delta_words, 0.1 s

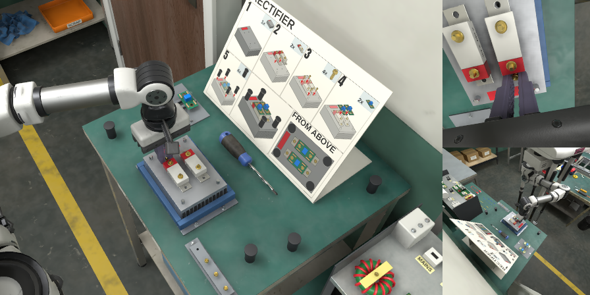R -123 828 597, -2 100 0, -82 -1 -57, 8. Base. Camera 906, 0 80 60, 100 0 0

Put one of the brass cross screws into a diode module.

R down 6 tipaway 0 close 8 B500500500
